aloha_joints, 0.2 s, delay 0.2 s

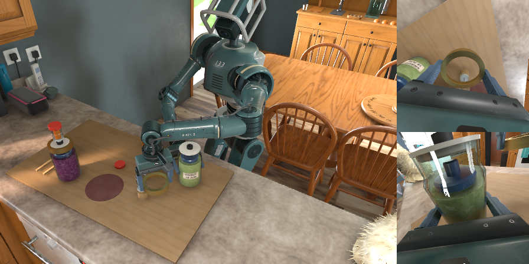R joints 48 -3 -83 77 -79 16 -56, 353 303 81, -2 98 -18, 100 2 0, 93. L joints 103 58 -106 76 98 -87 109, 520 409 159, 0 -1 -100, 100 2 0, 91. Torso joints 480. Base. Camera 685 1143 901, -33 -75 -58, -92 39 2
[1.801, 1.008, -1.853, 1.332, 1.717, -1.511, 1.896, 0.83, 0.831, -0.058, -1.443, 1.345, -1.382, 0.274, -0.971, 0.85, 0.480, 0.000, 0.000, 0.000]

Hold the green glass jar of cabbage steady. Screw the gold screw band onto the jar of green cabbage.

[1.935, 1.221, -1.799, 1.723, 1.711, -1.668, 2.249, 0.78, 0.829, -0.056, -1.439, 1.344, -1.381, 0.275, -0.975, 0.76, 0.480, 0.000, 0.000, 0.000]
